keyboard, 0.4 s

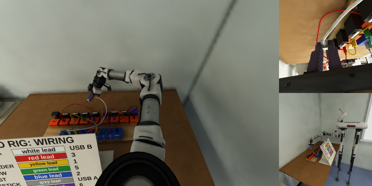R -350 574 495, -55 78 -29, 46 0 -89, 11. Base. Camera 1482, 0 72 69, 100 0 0

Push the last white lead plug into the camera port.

> a9 r41 i4 q15 l6 x11
